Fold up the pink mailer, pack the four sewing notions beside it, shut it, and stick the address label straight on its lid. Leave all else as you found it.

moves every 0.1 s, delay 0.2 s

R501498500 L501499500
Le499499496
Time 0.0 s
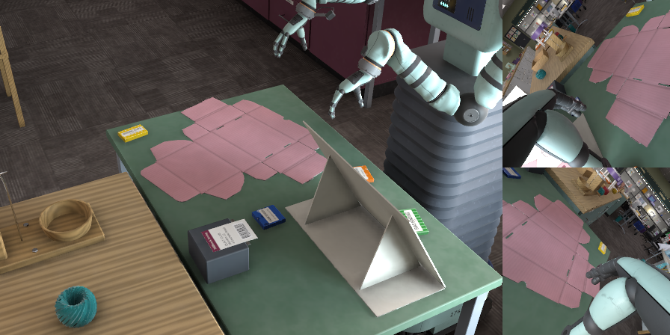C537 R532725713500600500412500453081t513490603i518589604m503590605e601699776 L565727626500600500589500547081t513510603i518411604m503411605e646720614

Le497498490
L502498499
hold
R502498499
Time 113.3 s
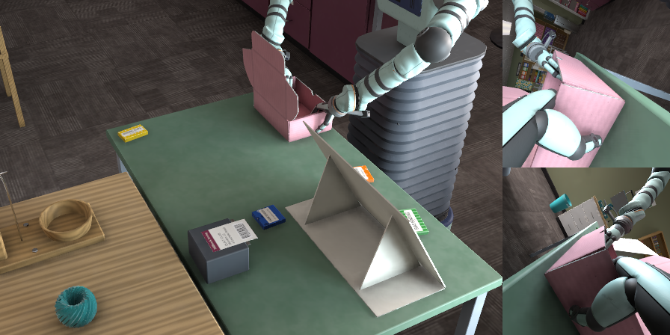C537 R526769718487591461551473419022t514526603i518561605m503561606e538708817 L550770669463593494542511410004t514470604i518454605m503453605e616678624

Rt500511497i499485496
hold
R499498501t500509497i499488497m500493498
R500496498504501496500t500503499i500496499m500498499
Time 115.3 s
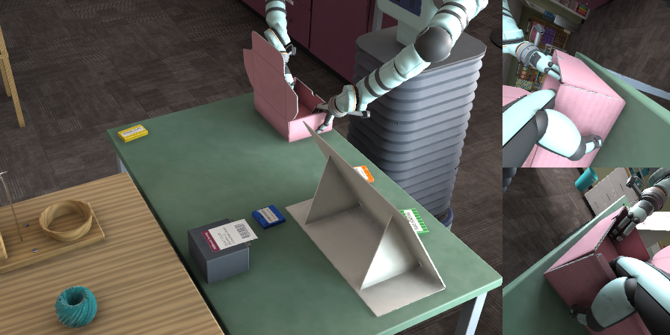C537 R526771718481598493545503411014t513528602i517554604m504555603e527689802 L550770668463593494542511410004t513471604i519455604m503454604e617678624

R500498503489498495500t502520492m500494499 Lt503473487i497514493m501505498
R500498502489497495500t502519493i500487496m500494499
R499498503490497495500t502520492i499487496m500494499
R499498503490498495500t502522491m500494498
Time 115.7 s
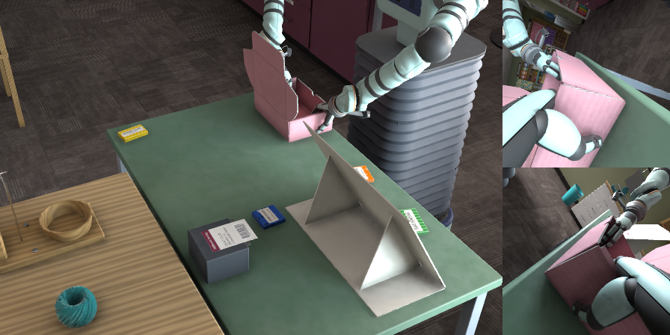C537 R525770719489597479547486413009t514531602i518552604m504552604e531697810 L550770668463593494542511410004t514471604i520455604m504454605e617678624

R500498503491499496500i499485494m500492497
R500498502494499498500i499485494
Rt502522490i499486495
hold
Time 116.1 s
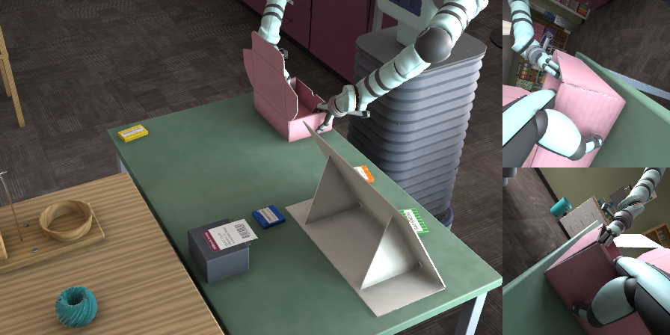C537 R525770719494595469548475416006t514532603i518550604m503551604e535703814 L550770669463593494542511410004t514470604i520455604m504454605e617678624

hold
L502502500
R501498501498499501500 L502500500
R502500501500501508500t502523489i500489495m501496499
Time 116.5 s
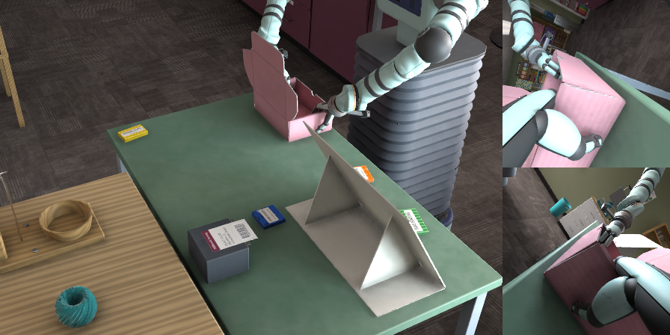C537 R525770719494595469548476416004t514532603i517548604m503549603e535704814 L550770669463593494542511410004t514470604i520455604m504454605e617678624

R503502500503503516500e487473494
R504503499503503516500
R504506499500501509500t501520490i500487494m500494497 Lt503473487i496516492m500506497
R503510500t500511495i500492497m500496498
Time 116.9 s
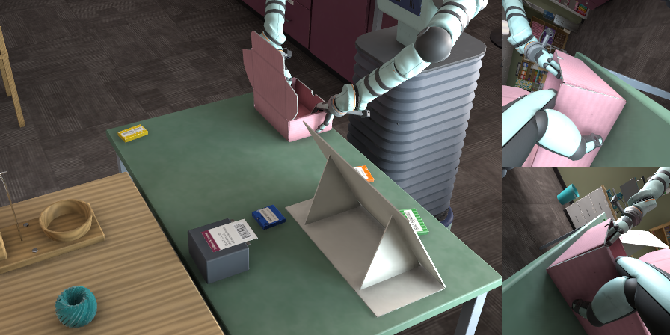C537 R525770719477594474547488413004t514534602i517550604m504551605e530693811 L550770669463593494542511410004t514470604i521454604m504453605e617678624

R502512500t500501500i500499500m500499500 L501501500
R501513500t500499500i500501500m500501500
Rt501501500
hold
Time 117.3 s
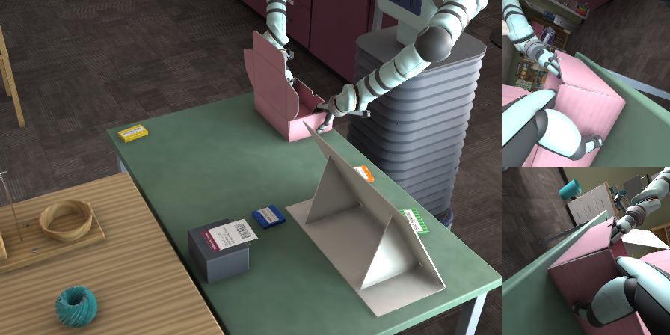C537 R525771719477594473547487413007t514531603i517550604m504551605e530694811 L550770669463593494542511410004t514470604i517454604m504454605e617678624

hold
Rt501503499i500499500m500499500
Rt501504498i500498500
hold
R500512501501500504500t501505498i500499500
hold
Rt501506498
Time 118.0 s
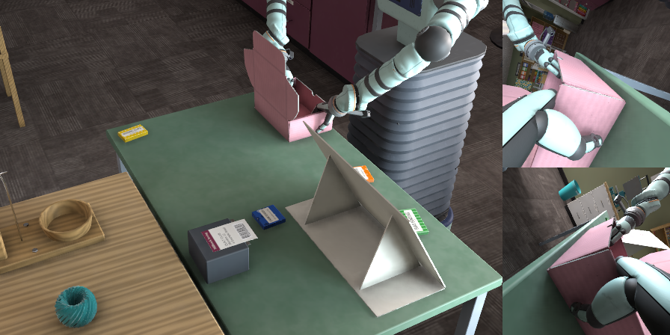C537 R526771719477594473548486413007t514530603i517549604m504551605e530694811 L551770669463593494542511410004t514470604i517454604m504454605e616678624

hold
R500509501t501499499i500506500m500506500 L501500500t501484495i500509497m500503499
R500503501t500491500i500512500m500511500 L501498500t500499500i500501500m500501500
R500499501t500488501i500512501m500510501 L501497500t500501500i500499500m500499500
R499499501t499489502i501507501 Lt500501499i499498499m500498499
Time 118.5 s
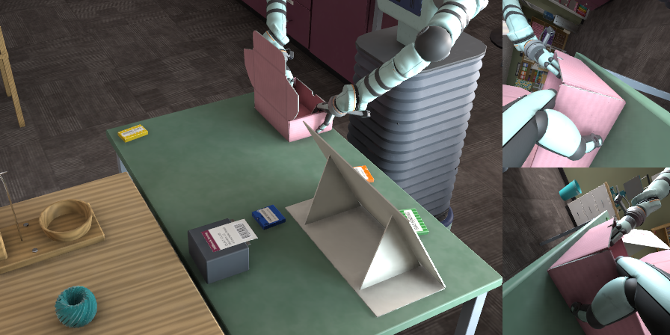C537 R526770719477594474548487413009t514530603i517551604m504552605e530694811 L551770669463593494542511410004t514471604i517454604m504453605e617678624

Lt500501499i500498499m500498499
Lt500501500i500497500m500497500
R501492500500500501500t499496500i500503500m500503500 L501490500500500499500t500504500i500495501m500494501
R501474499502500499500 L501473500500500497500t499510501i500489501m500488501
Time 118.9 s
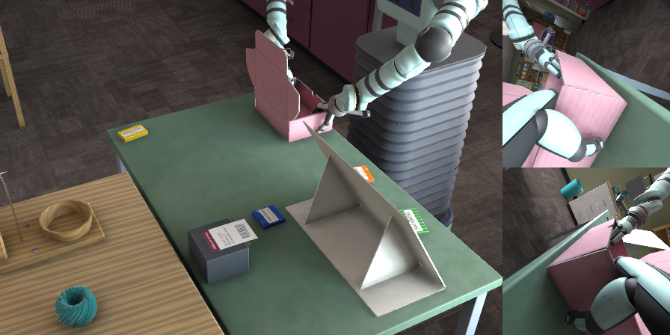C537 R525770719475593474548488413031t513518604i518562605m504561605e530692811 L550770669463593494542511410009t514473604i517452604m504451605e617677624

R501461500504500497500t500496500i500503500m500504500 L502462499501500495500t499505500i500493500m500494500
R500462502505501495500t500495500i500504500m500505500 L504463498502499493500t499508500i501491500m500492500
R500466503505501494500 L504466496502499492500t500510500i501489500m500490500
R499467504506501494500t500498500e497476499 L503467495501500491500t500509500
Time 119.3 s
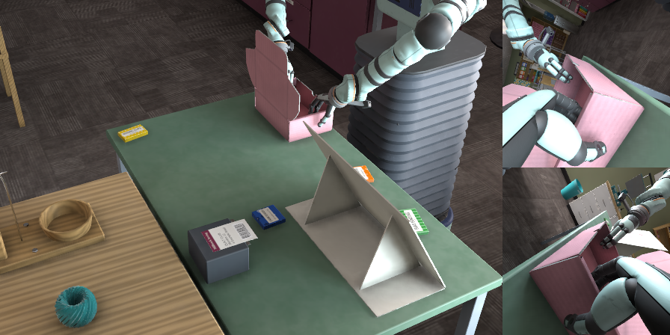C537 R525761719477594476548490413038t513514604i518564605m504564606e528684812 L551760668467594495542510410025t513480604i517443605m504442605e615666625

R499473503505500495500 L503473496500500493500t500505500
R500486501 L502486497500500496500
hold
hold
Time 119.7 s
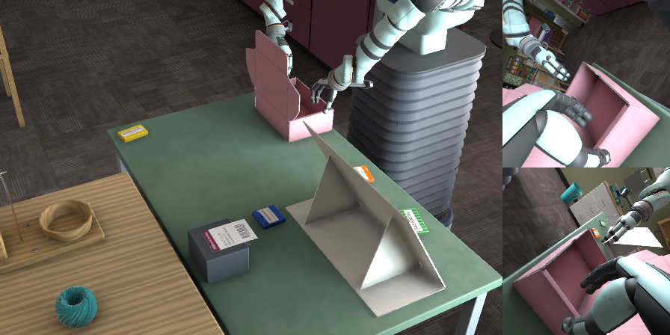C537 R524747721485598484546493411045t513511604i518568605m504568606e527674812 L552746666477597496544507410044t513489604i518432605m504432606e609644634

hold
Le502503497
Le508509490
Le511512487
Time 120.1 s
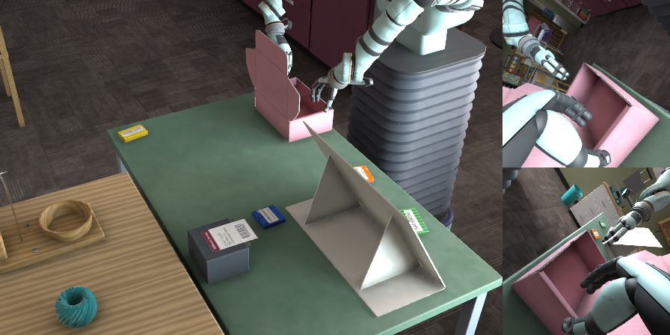C537 R524747721485598485546493412045t513511604i518568605m504568606e527674812 L552746666479598497544507410045t513489604i518432605m504432606e610645633

Le509513489
L501499500e509514489
Le509513489
Re500501500 Le509513491
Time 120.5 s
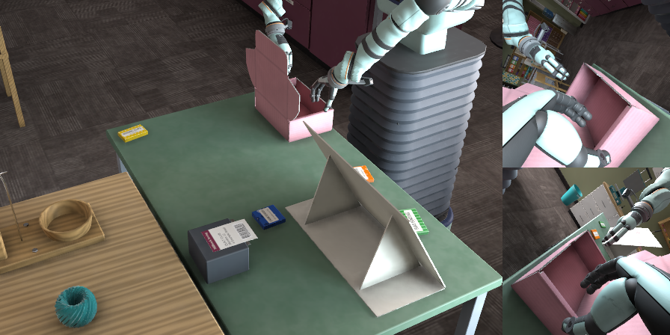C537 R525747721485598485546493412045t513511604i518568605m504568606e527674812 L552747666479598497544507410045t513489604i518432605m504432606e614650628

Le509513492
Le509513492
Le511515491
Le509518492
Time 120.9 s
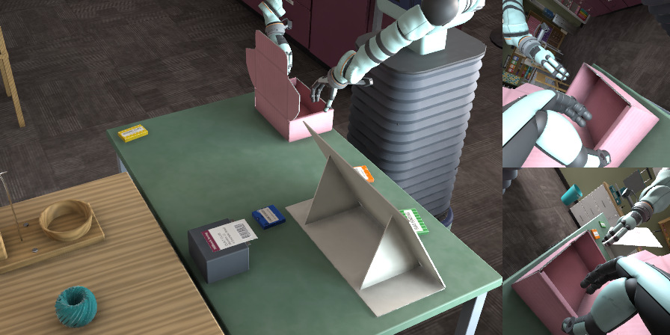C537 R524747721485598485546493412045t513511604i518568605m504568606e527674812 L552746666479598497544507410045t513489604i518432605m504432606e618653625

Le512520491
Le513524491
Le513526492
Le516530492
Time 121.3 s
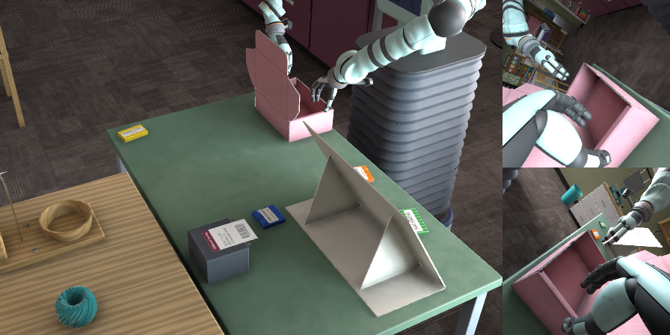C537 R524747721485598485546493412045t513511604i518568605m504568606e527674812 L552746666479598497544507410045t513489604i518432605m504432606e624663620

R501496501 L502498499500499500500t500502500i500498500m500498499e517532493
R501476501 L507493486501490499500t500507500i500493500m500493499e523515492
R501455500 L514488470502481498500t500513500i500487500m500487500
R502444500 L518485464503477498500t500516500i500484500m500484500
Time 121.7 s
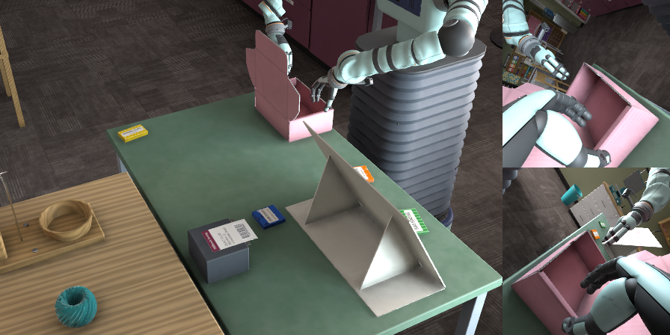C537 R524745721485598485546493411045t513511604i518568605m504568606e527672813 L553746665480598497546507412047t513490604i518431605m504431605e632673617

R502442501 L519484463503476498500t500514499i499489500m500486500
R502442500e505470505 L519484463503475497500t500509499
R501445500 L518485463504475497500i500497499
R500465501 L517485463503476497500
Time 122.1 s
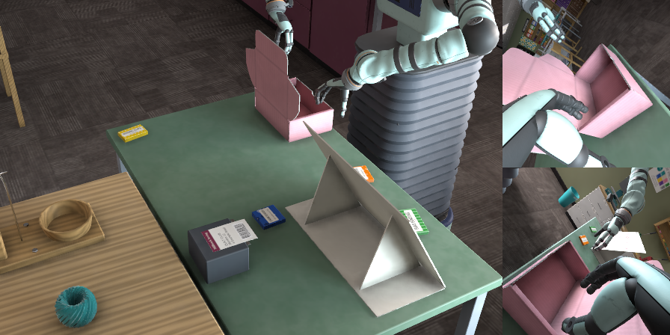C537 R525721721484598485546493411045t513511604i518568605m504568606e529659817 L560740649484599494574508434081t513508604i518414605m504413605e647664614

R500488501 L517486464503476496500
R500497500 L513487472502481497500
L509491481501487498500
L506493487501490499500e511506500
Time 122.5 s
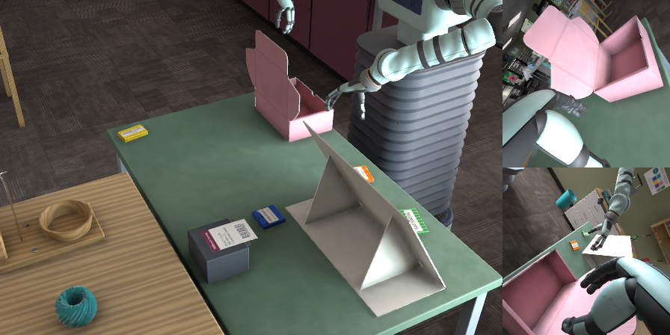C537 R525709721485598485546493411045t513511604i518568605m504568606e530654818 L567734634491599495592507462081t513510603i518412604m504411605e656659614

L506493488501491499500e518521498
Re498502499 L508493486501491499500e521533499
L509491482501489499500
Re498501499 L511491478501486499500e520541502
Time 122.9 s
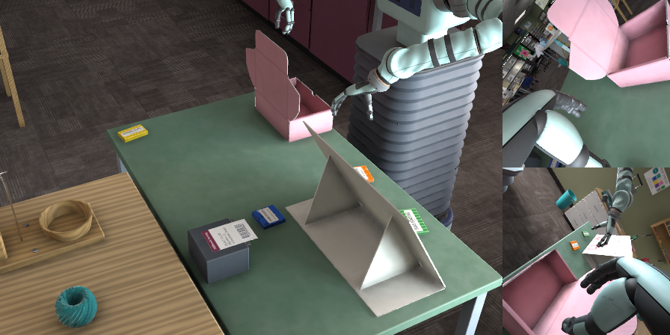C537 R524709721485598485546493411045t513511604i518568605m504568606e530655818 L571731626494600496598505480081t513510603i518412604m504411605e666665614

L511489477502485498500e519549504
L514488471502481498500e514544506
L515486466502478498500e510541508
L513490474502482498500e503530506
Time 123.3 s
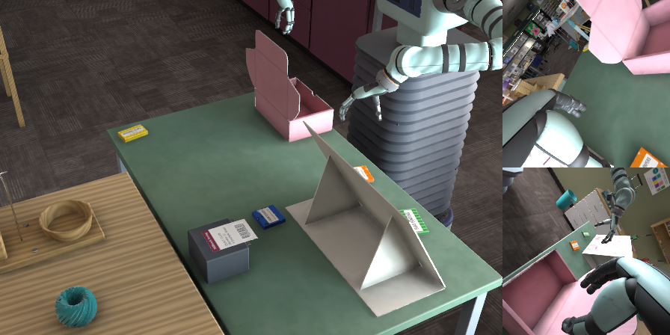C537 R525709721485598485546493411045t513511604i518568605m504568606e530655818 L575728618497600498600503498081t513510603i518411604m504411605e672678615

L506494489e499514503
Le497504500
hold
hold
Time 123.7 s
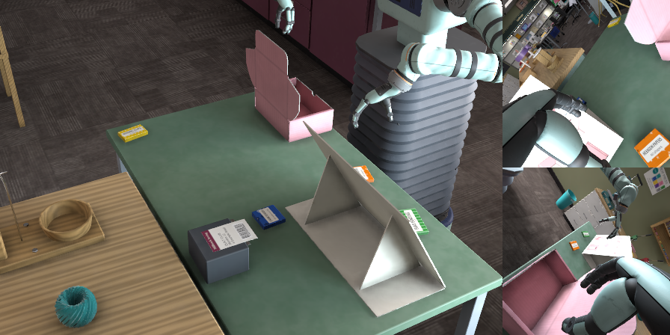C537 R525709720485598485546493411045t513511604i518568605m504568606e530655817 L580724607500600501598500522081t513510603i518411604m504411605e675690618

L501498501
hold
R501498502
hold
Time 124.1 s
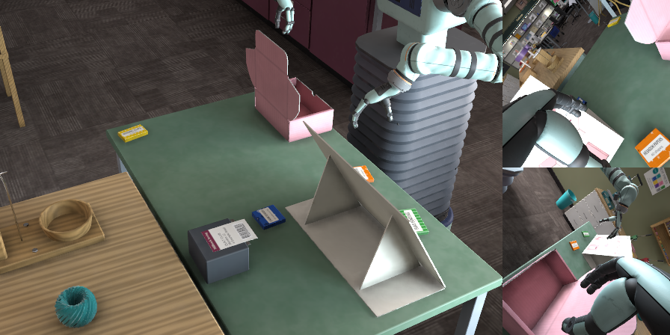C537 R525709720485598485546493411045t513511604i518568605m504568606e530655817 L580724607500600500598500521081t513510603i518411604m504411605e675689618

hold
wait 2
R501501501 L501501501
R501506501e497518501 L501506501e497512500
R500514501e495533502 L500513501500499499500e496521499
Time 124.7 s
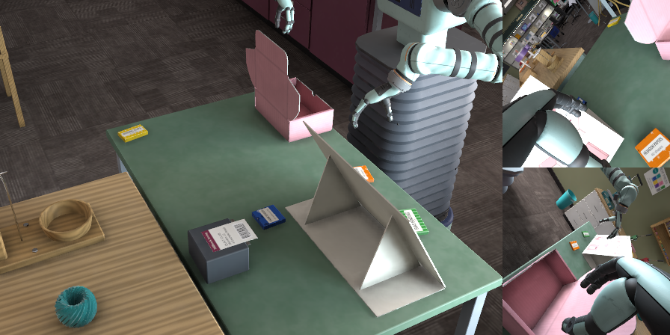C537 R524709721485598485546493411045t513511604i518568605m504568606e530655818 L580724607500600500598500521081t513510603i518411604m504411605e675689618

R499521501500500499500e493539501 L499520501e496527499
R499525501e494540501 L499524501e498529500
R500524501e494536501 L500524501e499528500
R502521501500500500500e494532500 L501521501500501500500e498526499
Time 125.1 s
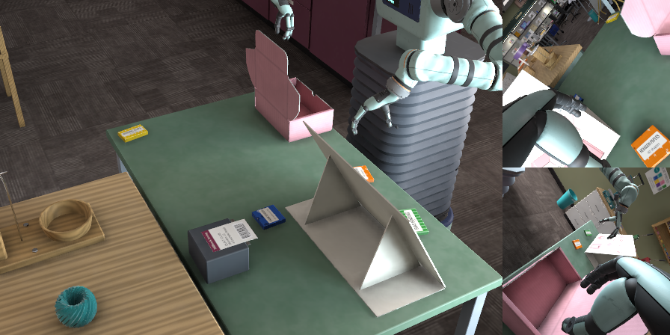C537 R524716721485598485546493411045t513511604i518568605m504568606e528666818 L579731607501600500598499522081t513510603i518411604m504411605e674697618

R502519501e494531500 L502519501e498525499
R501518501e494529500 L501518501e498524499
R500518501e494527500 L501517501e498523498
R500518501e494528499 L501518501e498524498
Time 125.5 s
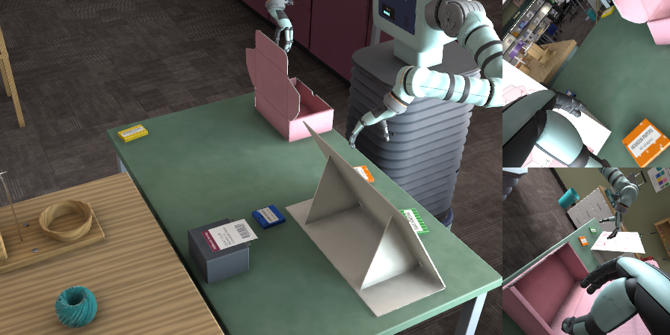C537 R524727721486598485546493411045t513511604i518568605m504568606e525684819 L579743607501600500598499521081t513510603i518411604m504411605e674712617

R501519501e494529500 L500519501e497526498
R501519501e494530500 L500519501e497527499
R502516501e494528499 L501516501e498525499
R502511501e494524499 L502510502e498522498
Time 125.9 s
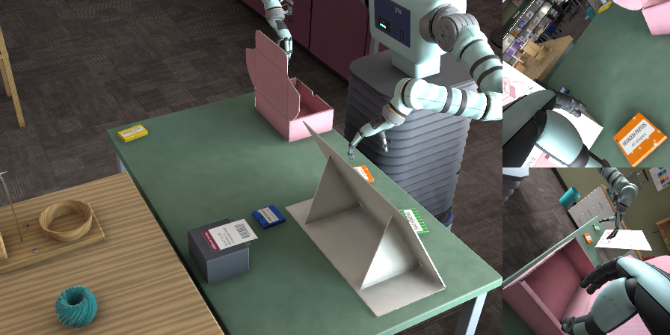C537 R524737721486598485546493411045t513511604i518568605m504568606e523697819 L579752607501600500598499521081t513510603i518411604m504411605e674723617

R502504502500500501500e495519499 L502504502500500501500e497519498
Re497511499 L501499501e497511499
hold
hold
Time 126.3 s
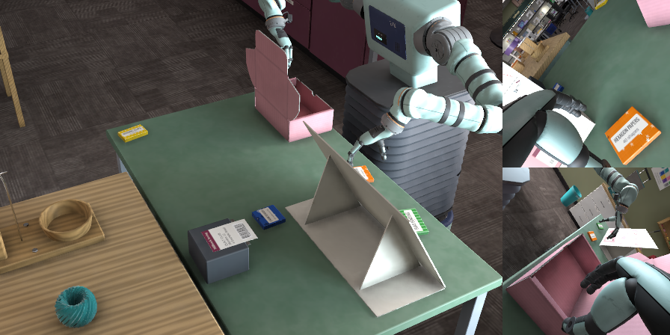C537 R524741721485598485546494411045t513511604i518568605m504568606e521704820 L579756607500600500598500521081t513510603i518411604m504411605e673731616

R501500501
hold
hold
hold
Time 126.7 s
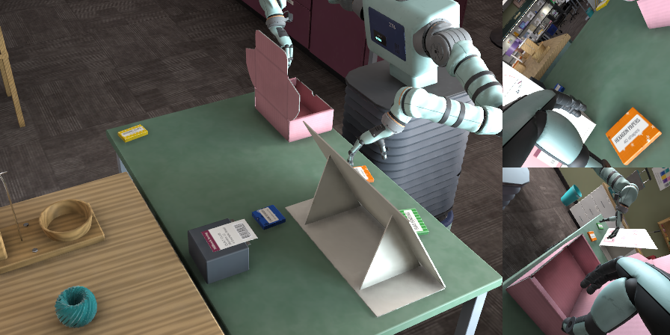C537 R525740721485598485546494411045t513511604i518568605m504568606e521704820 L580756607500600500598500521081t513510603i518411604m504411605e673731617

hold
hold
hold
hold
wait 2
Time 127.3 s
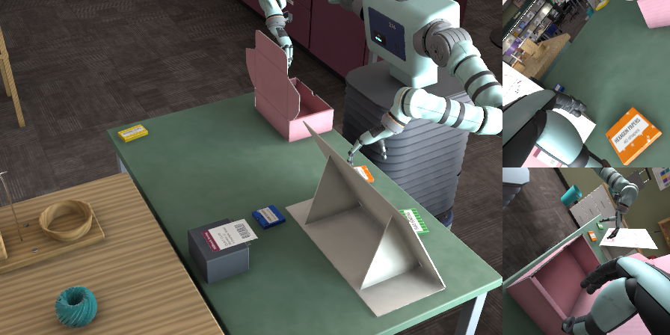C537 R525741721485598485546494411045t513511604i518568605m504568606e521704819 L579756607500600500598500521081t513510603i518411604m504411605e673731617

L501498501499499500500
hold
L501499501
hold
hold
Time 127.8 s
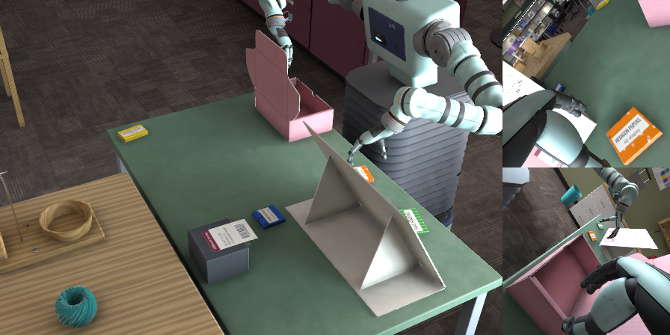C537 R525741721485598485546494411045t513511604i518568605m504568606e521704819 L580756607500600500597500522081t513510603i518411604m504411605e673730616

hold
hold
hold
L501498502
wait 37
L498517513e496518505
L495534524e494534511
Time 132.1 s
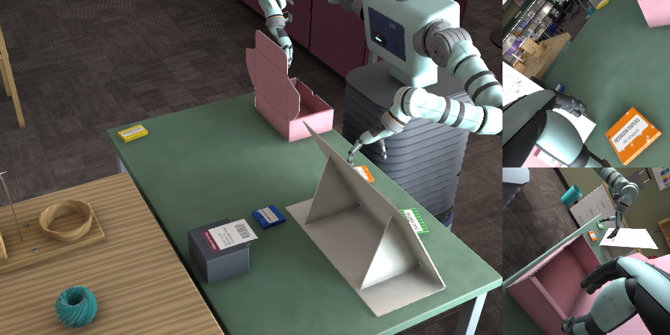C537 R525741721485598485546494411045t513511604i518568605m504568606e521704819 L580756607500600500597500522081t513510603i518411604m504411605e674730617

L496536518
L499530507
L500517502500501500500
L501504501
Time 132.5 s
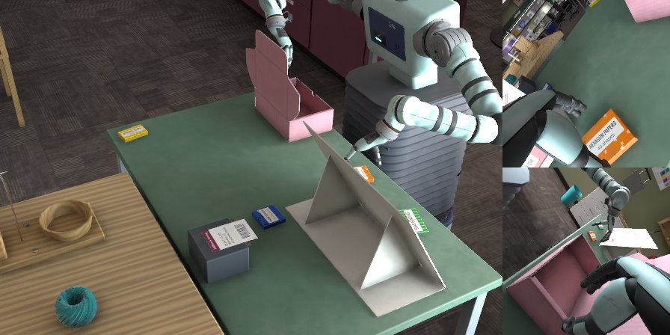C537 R524741721485598485546494411045t513511604i518568605m504568606e521704819 L578768613500600500597500522081t513510603i518411604m504411605e673741620

hold
Lt500493501i500506501m500503500
Lt500491501i500509501m500506500
Lt500492501
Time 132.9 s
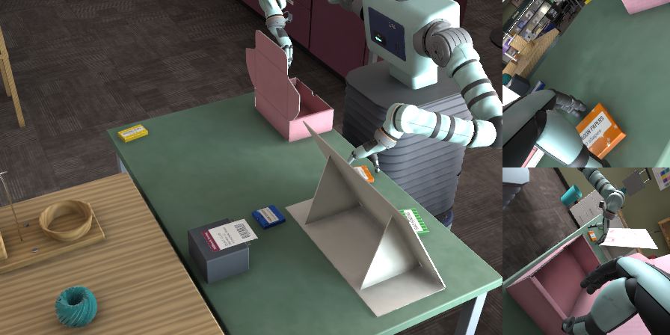C537 R525741721485598485546494411045t513511604i518568605m504568606e521704819 L578772614500600500598500521081t513509604i518413605m504412605e673743622

Lt500494500i500506500m500506500
Lt500495500i500505500m500506500
Lt500495500i500506500m500506500
Lt500494500i500506500m500506500
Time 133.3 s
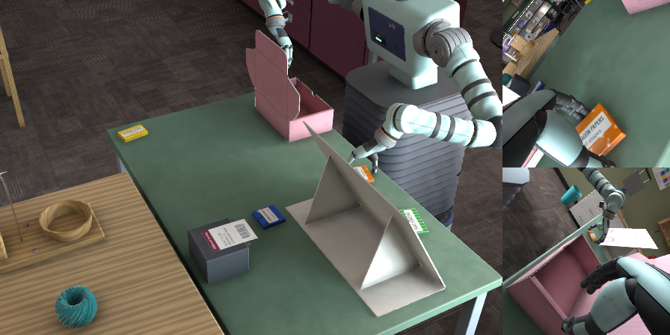C537 R525741721485598485546494411045t513511604i518568605m504568606e521704819 L578772614500600500598500521067t513500604i518422605m504419605e673743622

Lt500494500i500506500m500505500
Lt500495500i500505500m500505500
Lt499500500i500501500m500505500
Lt500501500m500505500
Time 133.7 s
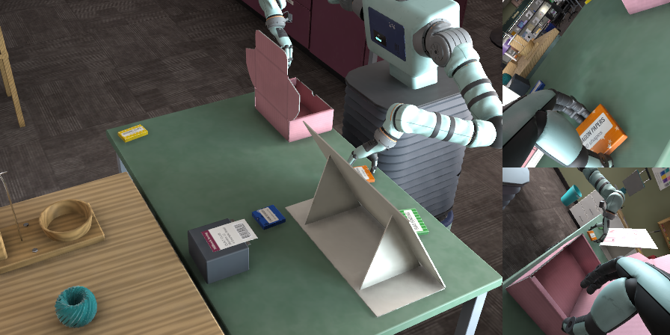C537 R525741721485598485546494411045t513511604i518568605m504568606e521704819 L578772614500600500598500521054t513494604i518428605m504426605e673743622

Lm500505500
Lt500495500i500503500m500501500
Lt501485500i500508500m500502500
Lt501477498i499513499m500505499
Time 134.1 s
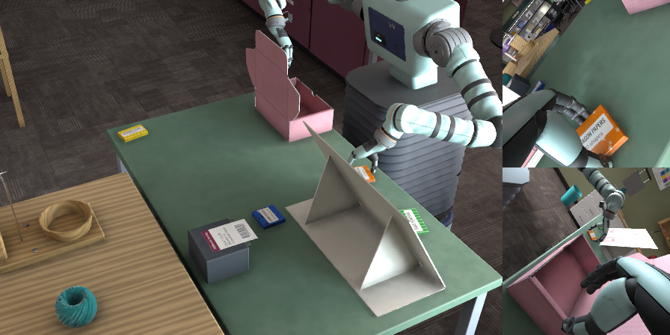C537 R525741721485598485546494411045t513511604i518568605m504568606e521704819 L578772614500600500598500521053t513496604i518429605m504430605e673743622

Lt501477497i499514499m500507499
Lt501477496i499516498m500508498
Li500516498m500509499
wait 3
R496495522 L501474500
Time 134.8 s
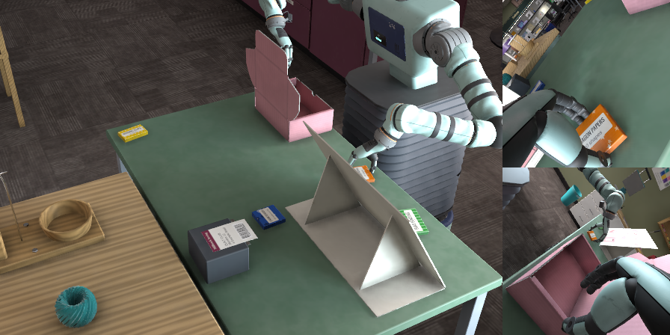C537 R525741721485598485546494411045t513511604i518568605m504568606e521704819 L578772614500600500598500521049t513492604i518430605m504430605e673743622

R490492542 L500449501
R488490550 L497440508500503500500
R489491547 L493445515500508500500
R493494529500500500500 L486458526500515500500
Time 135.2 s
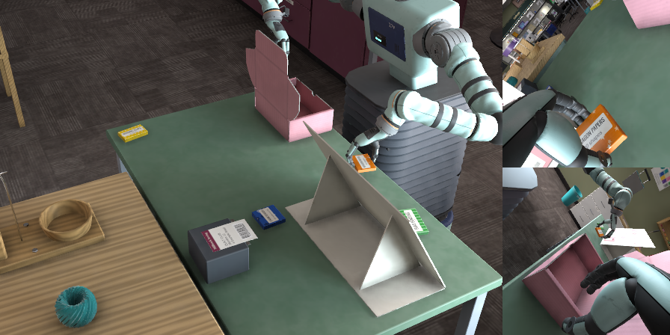C537 R521738735485598485546493411045t513511604i518568605m504568606e529700833 L577755615500600500598500520049t512492604i518430605m504430605e670734617

R498497510 L479472537500521500500
L475485542500525500500
L475493544501526500500
L475497546501526501500
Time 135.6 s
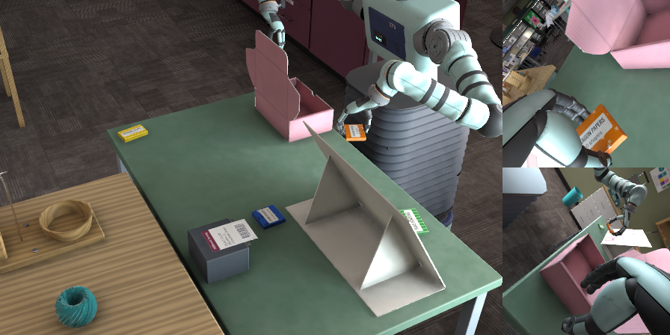C537 R519737742485598485546493411045t513511604i518568605m504568606e534696838 L569743629501600499600499491049t512492604i518430605m504430605e657727611

L475498547501526501500
L475498547501526501500
L475499546501527501500
L475500546501527501500
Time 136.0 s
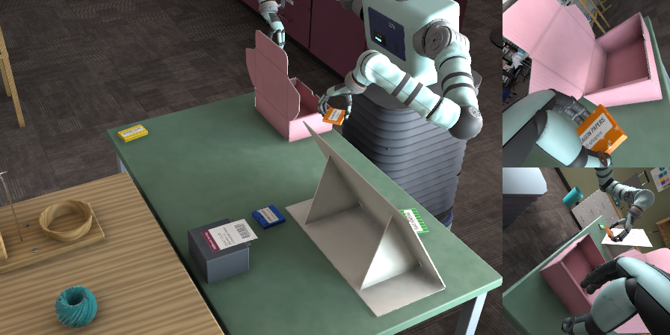C537 R519737742485598485546494411045t513511604i518568605m504568606e534696838 L559742647501600499591499458049t512492604i518430605m504430605e643728611

L475500546500526501500
L475500546500526501500
L476505545501525500500
L481523535501520501500
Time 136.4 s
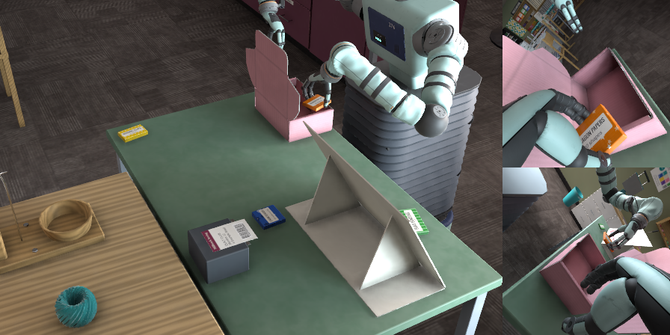C537 R519737742485598485546494411045t513511604i518568605m504568606e534696838 L546742669500600499563499423049t512492604i518430605m504430605e616729617

L488541524501513501500
L495552512500507501500
L499554504
L501542500
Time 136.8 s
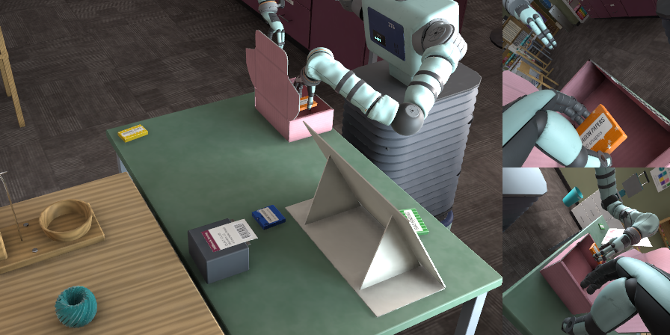C537 R519737743485598485546493411045t513511604i518568605m504568606e534696838 L540755680501600500546499411049t512492604i518430605m504430605e608733623

L502527500
L501513501
hold
hold
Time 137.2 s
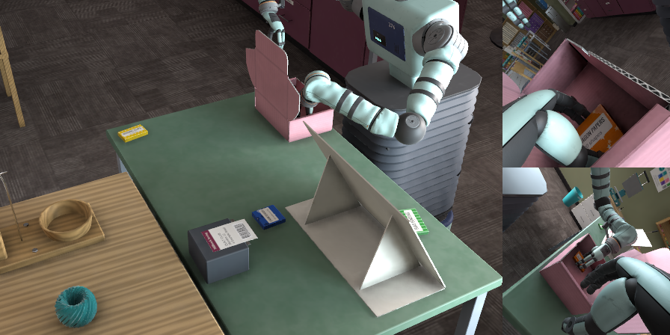C537 R519737742485598485546493411045t513511604i518568605m504568606e534696838 L540772680500600500545500411049t512492604i518430605m504430605e611742626

hold
hold
hold
R501499499
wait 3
